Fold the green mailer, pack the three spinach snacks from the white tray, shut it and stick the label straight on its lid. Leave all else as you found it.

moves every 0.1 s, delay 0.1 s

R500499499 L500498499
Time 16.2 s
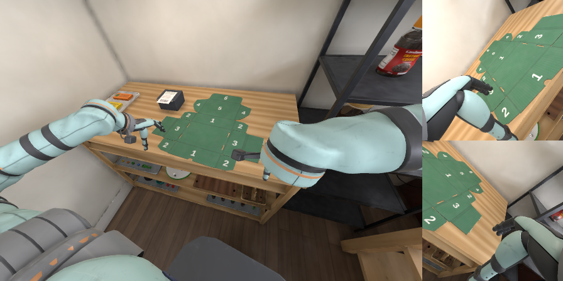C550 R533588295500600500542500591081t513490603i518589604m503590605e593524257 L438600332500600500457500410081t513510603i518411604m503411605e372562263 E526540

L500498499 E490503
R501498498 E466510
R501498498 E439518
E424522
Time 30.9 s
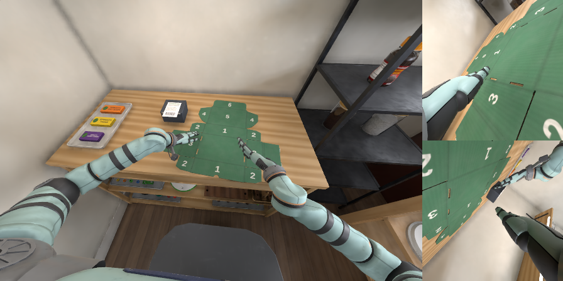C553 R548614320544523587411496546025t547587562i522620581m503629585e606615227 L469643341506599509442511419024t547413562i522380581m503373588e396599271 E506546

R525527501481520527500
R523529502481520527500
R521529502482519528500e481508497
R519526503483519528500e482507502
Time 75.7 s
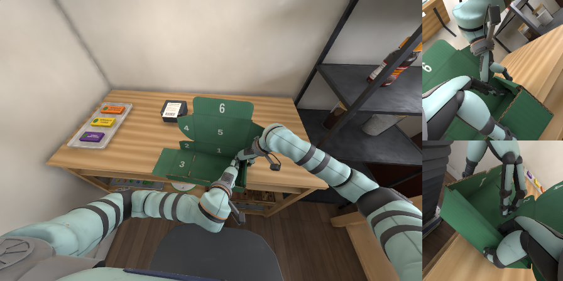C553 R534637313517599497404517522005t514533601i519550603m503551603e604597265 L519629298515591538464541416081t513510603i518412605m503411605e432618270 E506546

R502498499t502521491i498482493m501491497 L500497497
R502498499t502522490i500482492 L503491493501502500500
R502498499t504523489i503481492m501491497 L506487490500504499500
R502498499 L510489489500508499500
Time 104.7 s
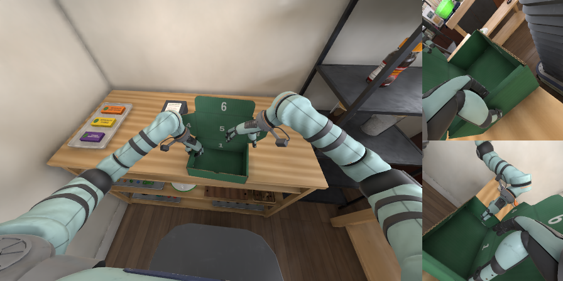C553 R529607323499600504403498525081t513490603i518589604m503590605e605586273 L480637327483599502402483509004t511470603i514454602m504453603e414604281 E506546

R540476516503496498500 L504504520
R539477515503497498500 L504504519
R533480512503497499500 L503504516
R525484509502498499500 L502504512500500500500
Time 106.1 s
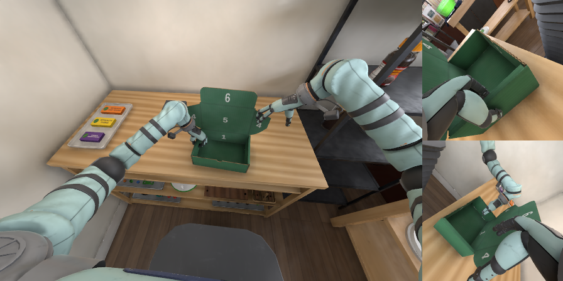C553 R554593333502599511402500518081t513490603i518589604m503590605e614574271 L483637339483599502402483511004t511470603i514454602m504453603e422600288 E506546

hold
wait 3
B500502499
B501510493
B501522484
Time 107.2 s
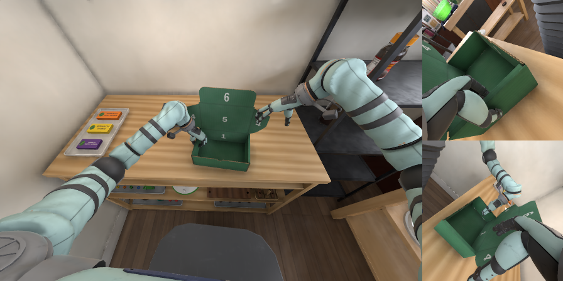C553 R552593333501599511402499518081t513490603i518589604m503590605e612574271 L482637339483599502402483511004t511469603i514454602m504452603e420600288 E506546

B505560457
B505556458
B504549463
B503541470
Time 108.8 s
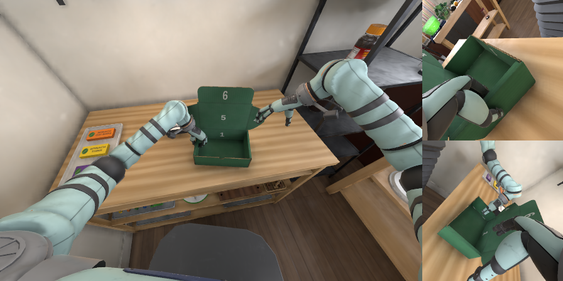C553 R553593333502599511402500518081t513490603i518589604m503590605e614574271 L483637339483599502402483510004t513470603i516454603m504454603e422600288 E506546

Rt500507501i500495501m501497500 Lt501479491i501511495m500504498
Rt500509501i500492501m501491500 Lt500493497i500504498m500502499
Rt500508501i500493501m500488500 L499499498t500501500i499500500m500500499
Rt500506500i500495500m500495500 Lt500501500i499499500m500499500
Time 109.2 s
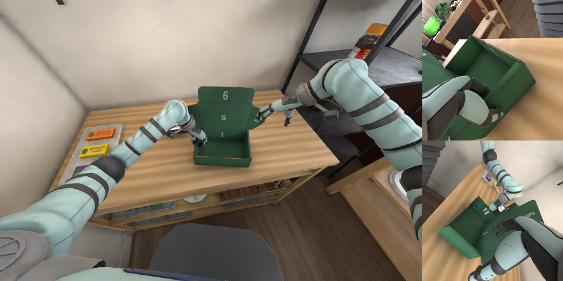C553 R553593333502599511402500518077t513495604i518584605m504586605e614574270 L483637339483599502402483510005t513471603i517453603m504453603e422600288 E506546

Ri500496500m500496500 L499498499t500501500i500498500m500498500
Rt500508501i500495501 Lt500501500i500498500m500497500
Rt500501500i500499500 Lt500506500i500493501m500494501
Rt500499500i500499500 Lt500513500i501484501m500488501
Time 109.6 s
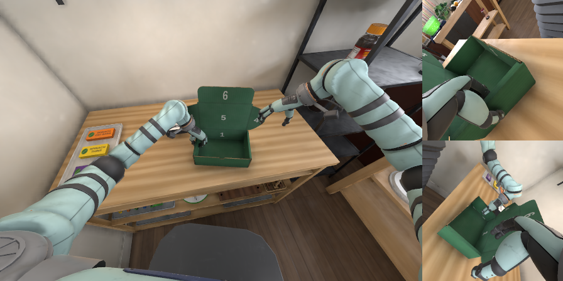C553 R553593333502599511402500518063t513502605i518578606m504579605e614574270 L483637339483599502402483510010t512473604i516451603m504451603e422599288 E506546

Rm500499500 L500496499t500516501i501480502m500484502
L500485499t500518500i501479501m500481501
L500473499t500518501i501481501m500481501
L500465499t501516500i501483499m500480500
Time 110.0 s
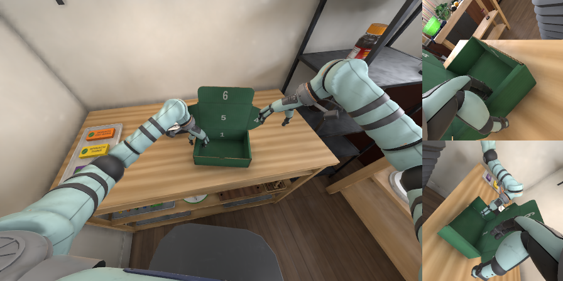C553 R553593333502599511402500518063t513502605i518577606m504578605e614574270 L483634339483599502402483510044t512489604i517431605m504434605e421598289 E506546

L497461499500498500500t500516499i501489499m500482500
L486464497501490499500i501493499
L474471494501480498500t500506499i500496500
L463482492502471497500e462501479
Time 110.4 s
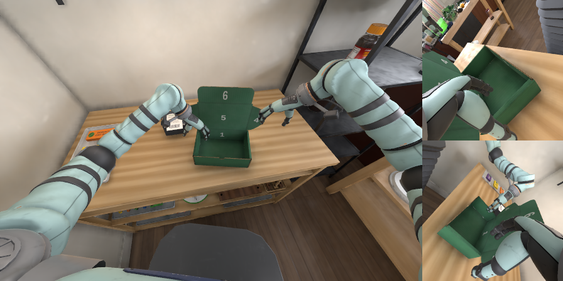C553 R553593333502599511402500518063t513502605i518577606m504577605e614574270 L480619339483599502401483503081t512509604i518413605m503412605e415591291 E506546

L455492491502464497500e459506470
L453496491502462497500e459504466
L453497491503462498500i500498499e462500465
L452497490503461498500e465498463
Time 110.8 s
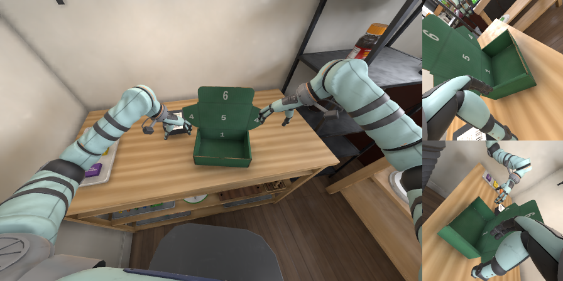C553 R554593333502599511402500518063t513502605i518577606m504577605e614574270 L465614335487599498409488461081t513510603i517413605m504410605e398592279 E506546

L449498489502463497500e467496461
L443502486502470498500e469495456
L438506484501476499500e471494450
L435508483501480499500e477494448
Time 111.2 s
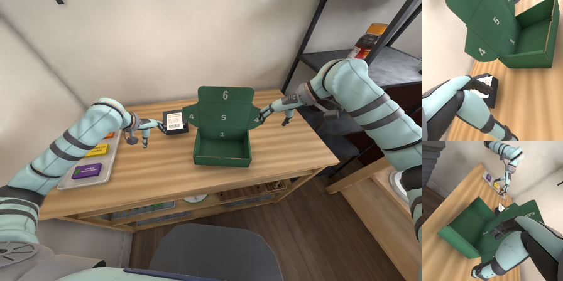C553 R554593333502599511402500518063t513502605i518577606m504577605e614574270 L440614330494600497448494415081t513511603i517414605m504410605e382590260 E506546

L435509482501482499500e483496448
L436510481501483500500e489499451
L436510482501483500500e494501455
L435510483501482499500e498503459
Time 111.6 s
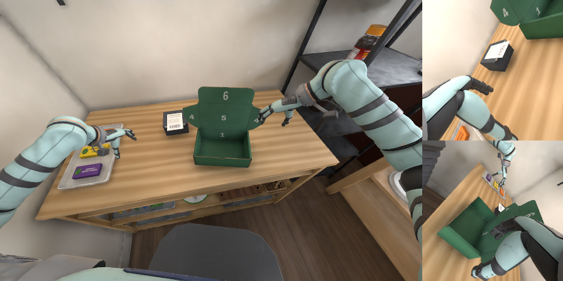C553 R554593333502599511402500518063t513502605i518577606m504577605e615574270 L412618323497600498474497403081t513511603i517414605m504410605e374588237 E506546

L435510482501482499500e502504464
L435511482501483500500e504505470
L437510482500484500500e505505476
L448508484500486500500
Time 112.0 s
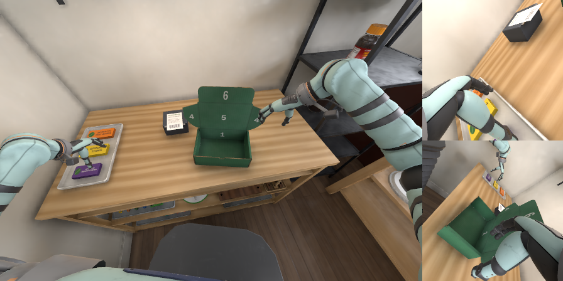C553 R554593333502599511402500518063t513502605i518577606m504577605e614574270 L383622315499600500501500400081t513511603i517414605m504410605e375589220 E506546

L463506488500489500500
L481504494
L494501498
hold
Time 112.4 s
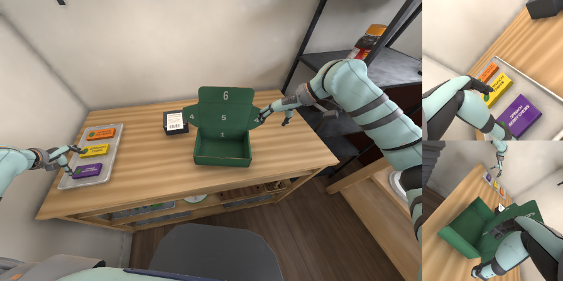C553 R554593333502599511402500518063t513502605i518577606m504577605e615574271 L367625310500600500516500401081t513511603i517414605m504410605e376590215 E506546

hold
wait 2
R501498498 L501498498
R502498497
hold
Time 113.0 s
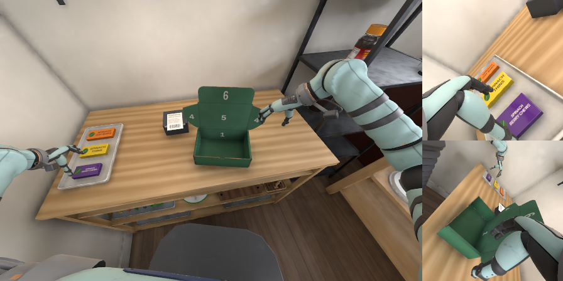C553 R554593333502599511402500518063t513502605i518577606m504577605e615574270 L366625310500600499516499401081t513511603i517414605m504410605e376590215 E506546

hold
hold
L501510499501502500500t500491501i500502500m500505500
L501522499501504500500i500503500
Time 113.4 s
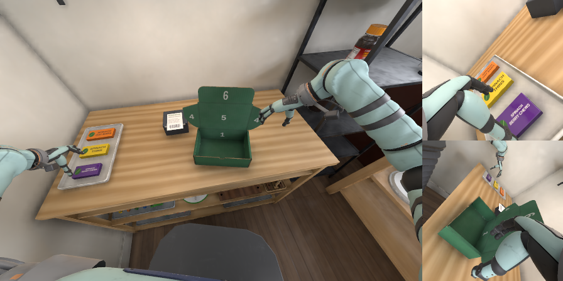C553 R554593333502599511402500518063t513502605i518577606m504577605e615574270 L366625310500600499516499401081t513511603i517414605m504410605e376590215 E506546

L500526499500503500500t500492501i500502500m500505500
L500525499500502500500t500495500i501499499m500505500
L501523499t500495500i501497498m500505500
L501519499t500495500m500505500
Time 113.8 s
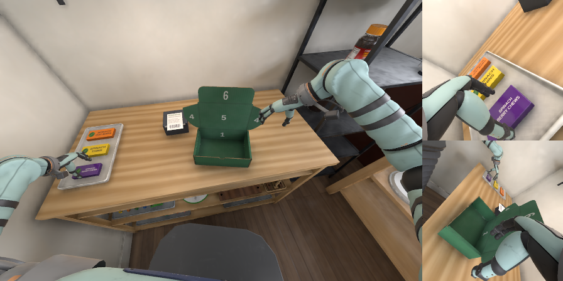C553 R554593333502599511402500518063t513502605i518577606m504577605e615574270 L366637310500600500512500401070t513501605i517421607m504416605e379596215 E506546

L501510498t500495500i500492498m500505500
Lt500495500m500505500
Lt500495500m500505500
L500498499t500495500m500505500
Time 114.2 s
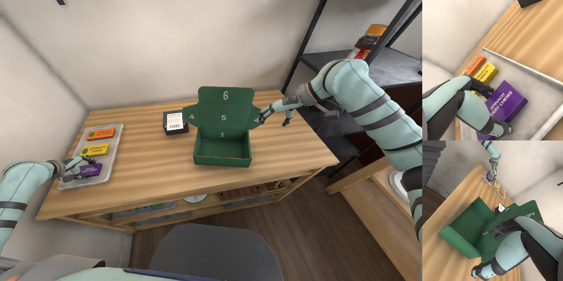C553 R554593333502599511402500518063t513502605i518577606m504577605e615574270 L366642310500600500511500401063t513494604i518414605m504424605e381598215 E506546

Lt500496500m500505500
Lt500496500m500505500
Lt500498500i500501500m500501500
Lt500494500i500504501m500501500
Lt500490499i500506501m500502499
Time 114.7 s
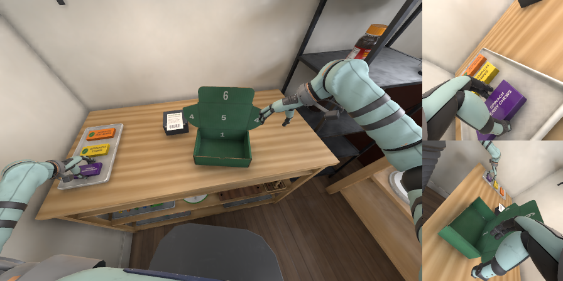C553 R554593333502599511402500518063t513502605i518577606m504577605e615574270 L366642310500600500511500401059t513492605i518413605m504427605e381598215 E506546

Lt500490499i500506501m500504499
L501496500t500491499i500505501m500507499
L500484500i500504501m500509499
L502471499t499492499e492489500
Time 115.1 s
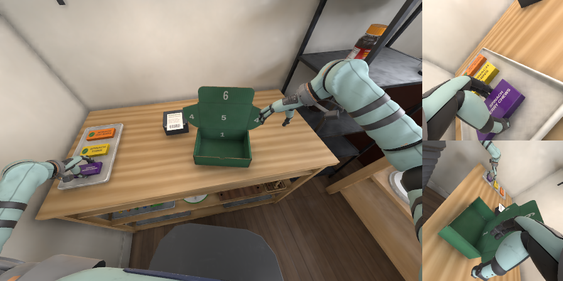C553 R554593333502599511402500518063t513502605i518577606m504577605e615574270 L366642310500600500511500401052t513488604i518421606m503425605e381598215 E506546

L513462500e491486500
L526458502e490484503
L543463504e491486507
L557471505e492489514
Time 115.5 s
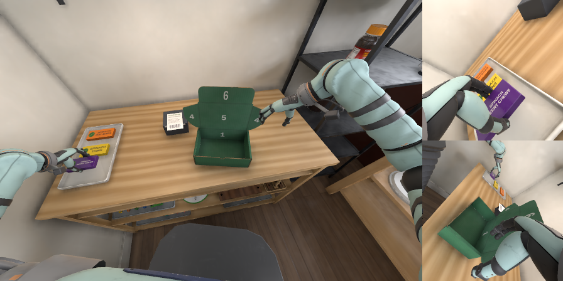C553 R554593333502599511402500518063t513502605i518577606m504577605e615574270 L370629310500600500512500401051t513488604i518423607m503426605e377592215 E506546

L563475506e493492522
L565478508500501499500e494492532
L565485514500503499500e496494543
L565491518500504499500e502499553
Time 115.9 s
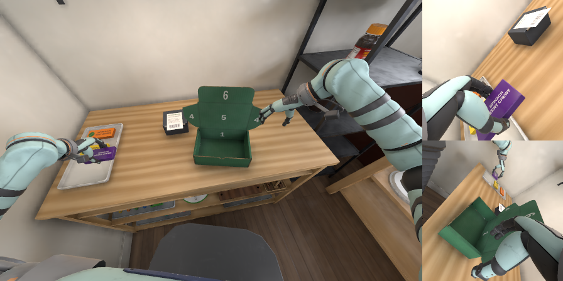C553 R554593333502599511402500518063t513502605i518577606m504577605e615574270 L398616314499600500511500401051t513488604i518423607m503426605e374588223 E506546

L564496521500505499500e510506558
L564497523500506499500e519511560
L565498523500506499500e528516560
L566498523500506499500e536518558
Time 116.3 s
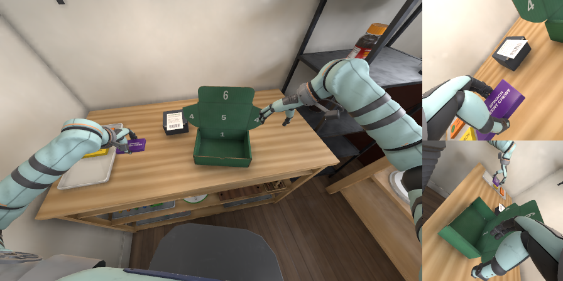C553 R554593332502599511402500518063t513502605i518577606m504577605e615574270 L426615323499600500505500400051t513488604i518423607m503426605e377590248 E506546

L566498523500506499500e543517555
L566497521501506500500e547514550
L567498515501505500500e551512544
L569498508500503499500
